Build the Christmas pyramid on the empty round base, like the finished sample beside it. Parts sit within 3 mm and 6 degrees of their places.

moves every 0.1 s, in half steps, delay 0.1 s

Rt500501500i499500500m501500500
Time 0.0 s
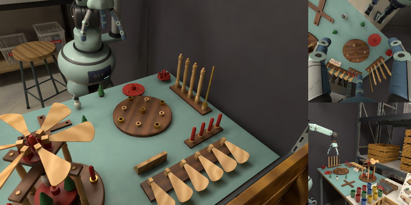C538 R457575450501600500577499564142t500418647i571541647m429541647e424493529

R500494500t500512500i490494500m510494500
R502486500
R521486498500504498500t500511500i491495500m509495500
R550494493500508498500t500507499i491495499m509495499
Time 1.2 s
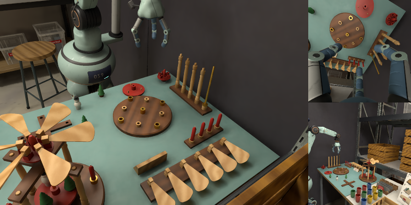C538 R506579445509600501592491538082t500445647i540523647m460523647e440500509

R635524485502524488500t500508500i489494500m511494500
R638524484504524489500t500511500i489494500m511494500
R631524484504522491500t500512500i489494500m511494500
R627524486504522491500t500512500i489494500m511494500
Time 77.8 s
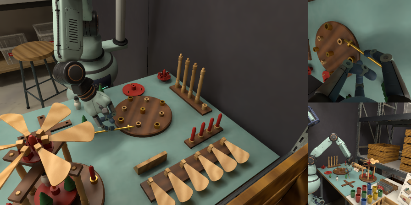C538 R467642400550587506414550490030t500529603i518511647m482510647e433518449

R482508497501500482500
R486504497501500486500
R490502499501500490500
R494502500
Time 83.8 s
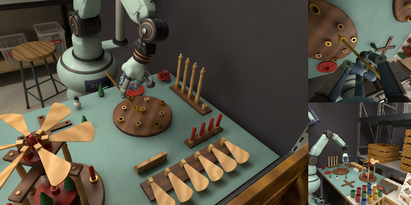C538 R479616413460592496409460492016t500528601i510504646m491504647e455511469

R538492528498502538500
R540496531498502538500
R542502533498502538500
R542508531498502536500
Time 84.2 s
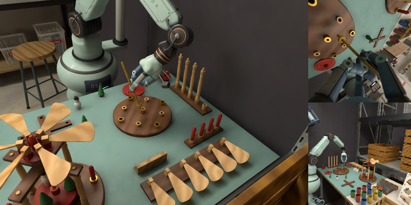C538 R487614418436577495424436493016t500528601i509504646m491504647e468519468

R538510528498500532500
R532510526498500528500
R525510522499502522500
R517512515499502514500
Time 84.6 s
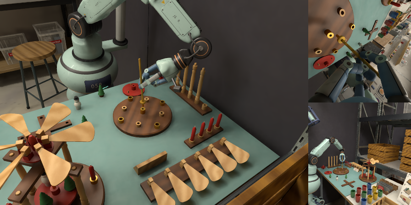C538 R494615425420559494441419495016t500528601i509504646m491504647e482531467

R510516507501500508500
R504518502
R500514500
hold
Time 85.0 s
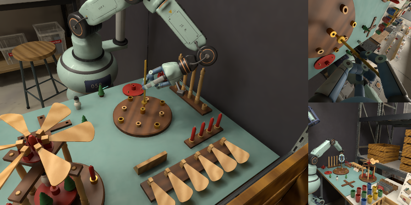C538 R497618427415553494447415495016t500528601i509504646m491504647e486537466

R500502500
hold
hold
hold
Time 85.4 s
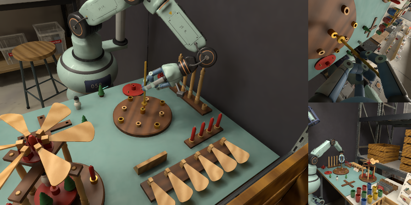C538 R497619427415553494447415495015t500527601i509504646m491504647e486538466

hold
R500506504
R499512508
R497510508
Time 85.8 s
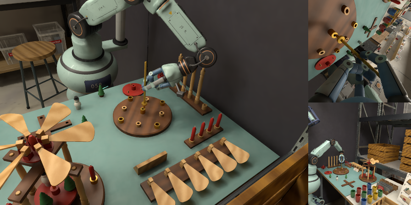C538 R497619427415553494447415495016t500528601i509504646m491504647e486538466

R496506504
R496504502
R496506502
R496504502
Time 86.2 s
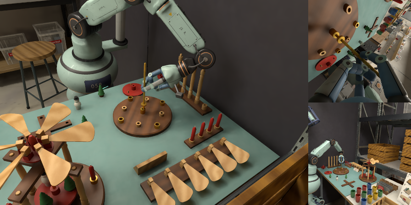C538 R496621428415553494447415495016t500528601i509504646m491504647e487538466

R496504502
R498506502
R500508500
hold
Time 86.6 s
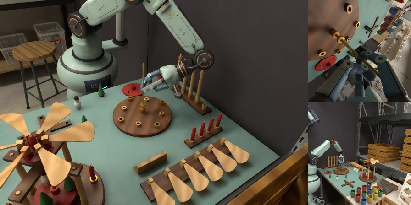C538 R495622429415553494447415495016t500528601i509504646m491505647e486538466

hold
R500502500t500500501i503500502m497500501
Rt500501502
Ri502501502
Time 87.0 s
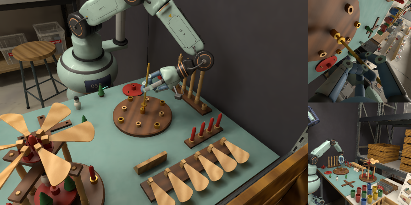C538 R495623428415553495447415495012t500528601i506504645m494504646e487538466

hold
hold
Rt500500499i508505500m491505500
Rt500499498
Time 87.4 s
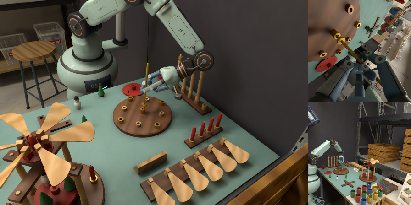C538 R495623429415553495447415495015t500529602i509505647m492504646e487538466

hold
hold
hold
Rt500500501
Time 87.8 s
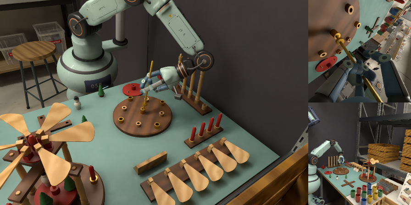C538 R495623429415553495447415495027t500528600i516509647m484509646e487538466

Rt500501502
hold
hold
hold
R500500498498498498500
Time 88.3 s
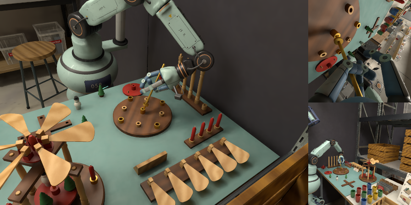C538 R495623429415553494447415495028t500529602i516510647m483509646e487538466

R500502496496494498500
R500502496494492498500
R500502494492490495500
R501500492492488494500
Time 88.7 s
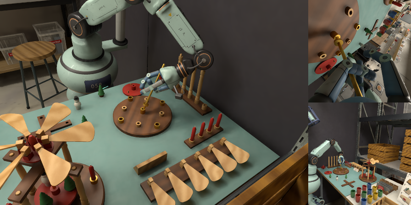C538 R496623428416554490446416495028t500529602i516510647m483509646e487537467

R501502492492488495500
R501502492492488495500
R501502492492488495500
R498500494492490495500
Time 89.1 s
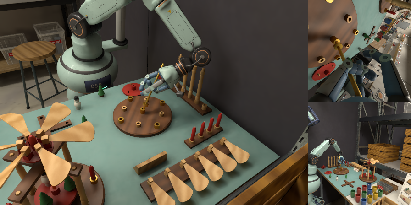C538 R496624426420556480444418495028t500529602i516510647m483509646e485534469

R500502494492492497500
R500502496494492500500
hold
R498500498498498498500
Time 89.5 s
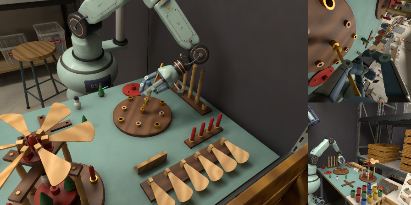C538 R496624424422556471443418496028t500529602i516510647m483509646e485532471

hold
R500500500
hold
hold
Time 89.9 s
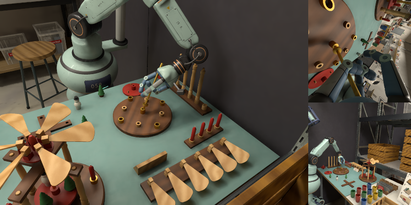C538 R496624424423557470442419496028t500529602i516510647m483509646e484531471

hold
Rt500496511i511506500m489507500
Rt500483528
Rt500480530
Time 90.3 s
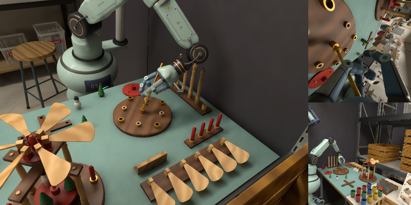C538 R496624424423557470442419496030t500528604i518510647m482510647e484531471

Rt500482519i505503500
Rt500482512
Rt500481509
Rt500482508
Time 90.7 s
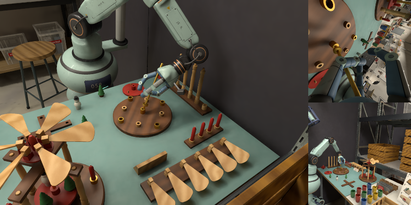C538 R496624424423557470442419496031t500507633i527516647m472516647e484531471

Rt500487502
Rt500487502
Rt500487501
Rt500488500
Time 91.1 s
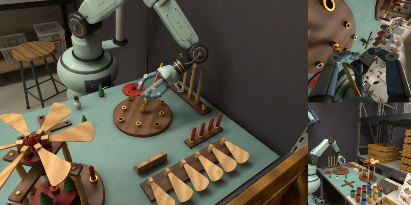C538 R496624424423557470442419496035t500488640i528516647m472516647e484531471

Rt500485505
Rt500490505i499500500
Rt500499503i492495497m507495497
Rt500500502i497498500m503498500
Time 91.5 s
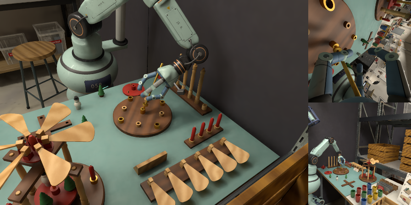C538 R496624424423557470442419496046t500471645i528516647m472516647e484531471

Rt500506499i490494497m510494497
Rt500498501i501501501m498501501
Rt500499500i502501501m498501501
R502500500500500496500t500497501
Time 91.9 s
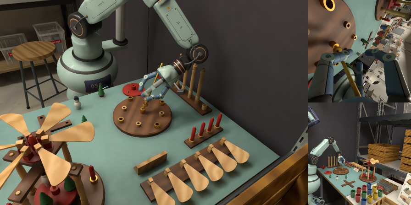C538 R496624424423557470442419496033t500474646i520512645m479512645e484531471

R504500500503502492500
R504500502503504488500
R504500502505504484500
R506500502505504482500
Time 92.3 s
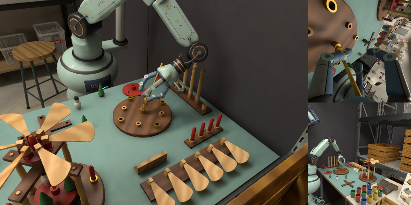C538 R496624424426561472438422496041t500471647i524514647m475514646e483530471

R506498504505504480500
R506500504507506478500
R506500506511506481500
R506500506513506483500
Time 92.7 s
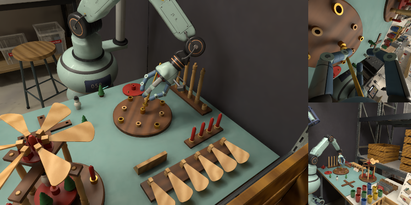C538 R498625425434572477427432495041t500471647i524514647m475514646e479525471

R503498508515504483500
R501500510517504485500
R501500510517504487500
R501500508517506489500
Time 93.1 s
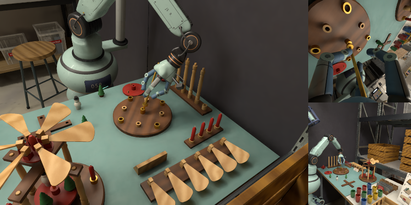C538 R499625427443581488419442491041t500471647i524514647m475514646e475522471

R501500508517504489500
R499500508517504491500
R500498506512502493500
R502498504508502495500
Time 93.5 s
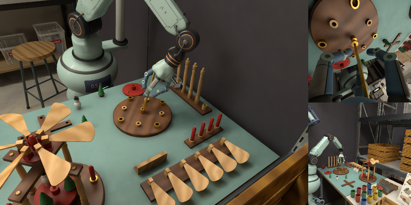C538 R500625430449586500415450487041t500471647i524514647m475514646e472521469

R500500502504502496500
hold
hold
R500500500502500500500
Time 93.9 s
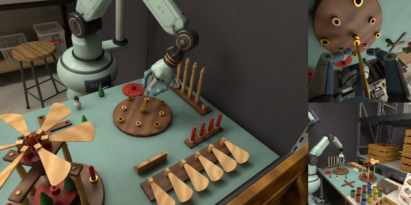C538 R500625430452588504413453486041t500471647i524514647m475514646e471520469

hold
R500500500
hold
hold
Rt500505500i495497500m504498500
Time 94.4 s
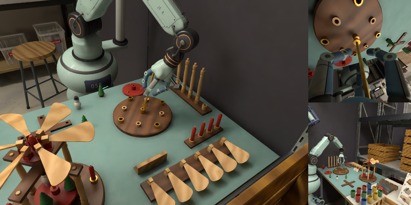C538 R500625430452588504413453486041t500471647i524514647m475514646e471520469

hold
Rt500505500m504498500
Rt500505500i495497500m504498500
Rt500505500i495497500m504498500
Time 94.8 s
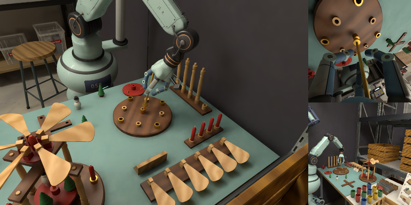C538 R500625430452588504413453486031t500476647i520511647m479512646e471520469

Rt500505500m504498500
Rt500505500i495497500m504498500
Rt500505500i495497500m504498500
Rt500505500i495497500m504498500
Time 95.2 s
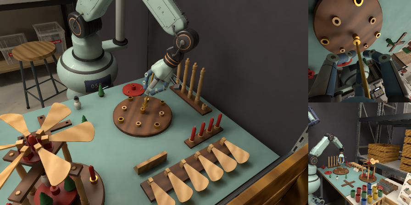C538 R500625430452588504413453486020t500482647i515508647m483510647e471520469

Rt500505500i495497500m504497500
Rt500505500i495497500m504497500
Rt500505500i495497500m504497500
Rt500503500m504498500
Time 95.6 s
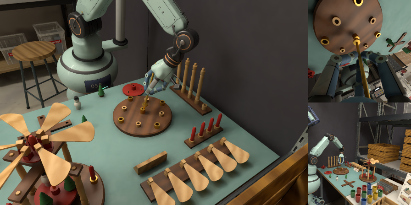C538 R500625430452588504413453486009t500488647i510506647m487507647e471520469

Rt500500499i499499499m505498500
Rt500506497i491495495m507496496
Rt500518489i477487482m521488484
Rt500528482i466481470m531482472
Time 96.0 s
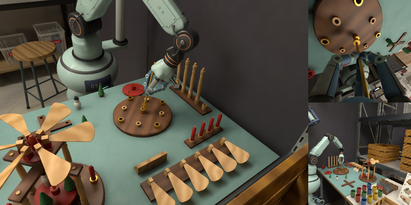C538 R500625430452588504413453486004t500490646i508504647m490505647e471520469

Rt500522486i472484477m526485479
Rt500521487
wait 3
R500494500500500498500
R498490500500500496500
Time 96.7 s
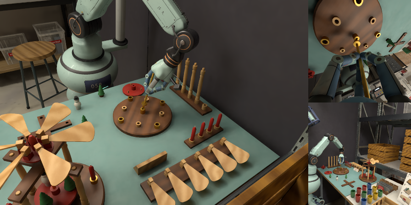C538 R500625430452588504413453486001t500492645i506504646m491505646e471520469

R492490497501500492500
R488494495503500488500
R484496495503500482500
R480496493505500478500t500523485i470481473m529483475
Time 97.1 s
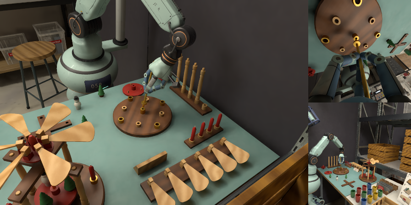C538 R499623430457590505410458485001t500492645i506504646m491505646e468517470

R480496493505500480500t500525483i467480469m532482471
R484498493503500484500t500528480i465478464m534480467
R490498495503500486500
R494498498503500490500
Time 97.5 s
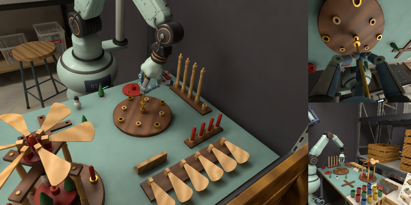C538 R495623428470595508405472484001t500492645i506504646m491505646e461513471

R496500500
R498502500
hold
hold
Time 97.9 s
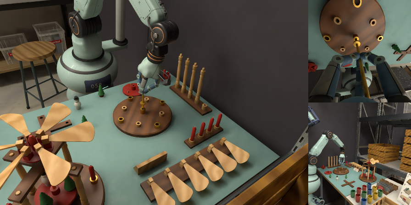C538 R494623428475596509404476484001t500492645i506504646m491505646e459511471

R500500500
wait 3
R500500500
R502502498
R502506498
R500510500
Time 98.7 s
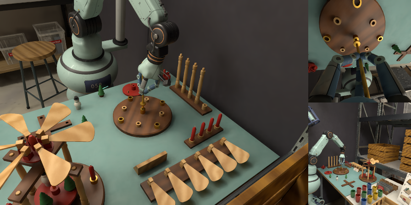C538 R495624428474596509404476484001t500492645i506504646m491505646e459512471

R500512500m535480466
R500512500
R500510500
R500510500500500498500
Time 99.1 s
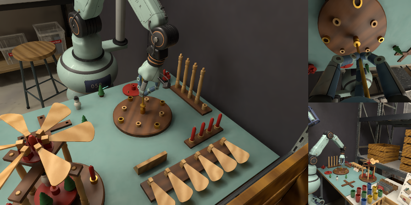C538 R495626428474596509404476484001t500492645i506504646m491505646e460513470

R500510500
R500510500
R500510500
R500510500
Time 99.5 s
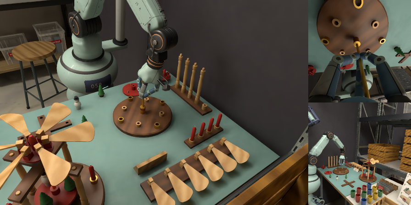C538 R494629428475596509404477484001t500492645i506504646m491505646e460513469

R500508500
hold
R500500500
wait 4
Rt500526481m535480465
Rt500511492i479486482m521488483
Rt500488498i508505499m492505499
Rt500489497i508505500
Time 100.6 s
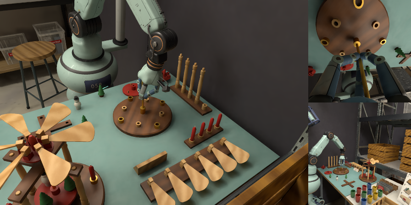C538 R494630428475596509404477484001t500492645i506504646m491505646e461514468

Rt500489497i508506500m492505499
R502498500t500495501i510506501m492505500
R500500500t500500504i504502501m498501502
Rt500502504i501500501m501499502
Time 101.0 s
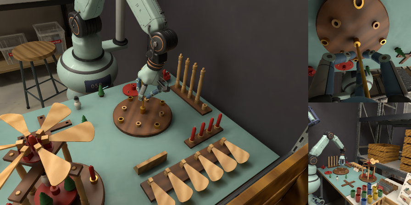C538 R495630428475596509404477484021t500481642i514510646m483510644e461514468

Ri498498501m503498502
Rm503498501
Rt500501501
hold
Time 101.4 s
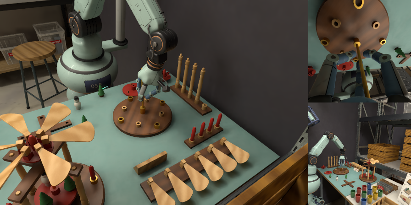C538 R494630428475596509404477484020t500482646i515509647m484509647e461514468

hold
hold
R500482500t500494500i505503500m495503500
R500462500t500490500i509504500m492505500
R500438500i508504500
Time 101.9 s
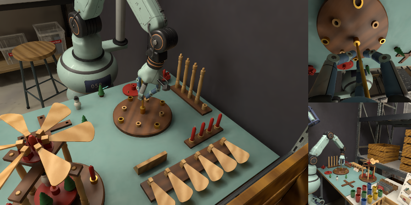C538 R495627428475596509404477484023t500480647i516510647m483510647e460513469

R500420500
R500410502m498501500
R500410502
R498410500
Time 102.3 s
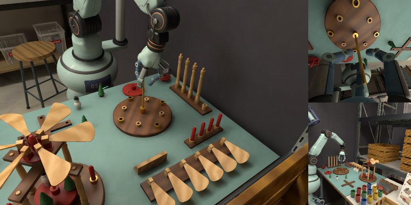C538 R495610428475597509404477484037t500473647i523513647m477514647e455508474

R498412500
R498424500502498500500
R492438501504492500500
R476462502510474497500
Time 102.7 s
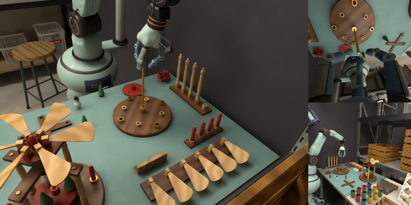C538 R494592428476597509404477482037t500473647i523513647m477514647e450504479

R460484505516454493500
R441506508523432489500
R427522509527416486500
R431534514529410482500
